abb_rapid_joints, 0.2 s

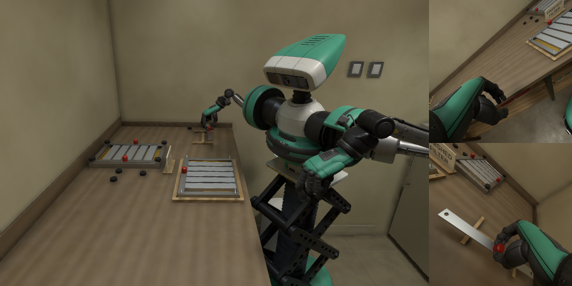R joints -38 13 95 131 75 -90 -16, 118 -567 69, 1 -1 -100, 89 -46 1, 13, tips 14 31 124, 24 58 125, 7 61 126, -10 43 56, -22 42 51. L joints 96 115 -59 140 113 -70 0, 327 309 195, -1 0 -100, -88 48 1, 16, tips 15 -31 125, 23 -61 126, 7 -62 126, -10 -40 66, -21 -39 59. Torso joints 212. Base. Camera 855 682 573, -49 -79 -38, -86 52 3
T_ROB_R: MoveAbsJ [-38.1,12.7,94.7,131.0,75.3,-90.2,-16.0], vmax, fine, tool0;
T_ROB_R: g_MoveTo 13.2;
T_ROB_R: Set_thumb [14.5,30.9,124.4];
T_ROB_R: Set_index [23.9,57.5,124.9];
T_ROB_R: Set_middle [6.7,60.7,125.9];
T_ROB_R: Set_ring [-9.9,42.6,55.8];
T_ROB_R: Set_little [-21.9,41.7,51.0];
T_ROB_L: MoveAbsJ [96.0,115.1,-59.5,139.7,112.9,-69.8,-0.1], vmax, fine, tool0;
T_ROB_L: g_MoveTo 15.6;
T_ROB_L: Set_thumb [15.5,-31.2,124.8];
T_ROB_L: Set_index [23.3,-61.5,125.7];
T_ROB_L: Set_middle [6.7,-62.0,125.6];
T_ROB_L: Set_ring [-10.0,-40.1,65.8];
T_ROB_L: Set_little [-21.5,-39.2,59.1];
Set_torso [211.8];
Set_base [0.0,0.0,0.0];

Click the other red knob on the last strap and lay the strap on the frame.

T_ROB_R: MoveAbsJ [-39.0,14.8,97.2,133.0,83.5,-94.6,-21.3], vmax, fine, tool0;
T_ROB_R: g_MoveTo 0.1;
T_ROB_R: Set_thumb [16.2,48.3,118.9];
T_ROB_R: Set_index [22.4,51.3,122.8];
T_ROB_R: Set_middle [6.1,50.3,121.5];
T_ROB_R: Set_ring [-10.0,42.9,55.5];
T_ROB_R: Set_little [-21.5,41.8,51.1];
T_ROB_L: MoveAbsJ [96.0,115.1,-59.6,139.7,112.9,-69.7,-0.2], vmax, fine, tool0;
T_ROB_L: g_MoveTo 15.7;
T_ROB_L: Set_thumb [15.3,-31.4,125.0];
T_ROB_L: Set_middle [6.7,-62.0,125.7];
T_ROB_L: Set_ring [-10.0,-40.0,65.9];
T_ROB_L: Set_little [-21.2,-39.2,58.5];
Set_base [0.0,-0.1,0.0];
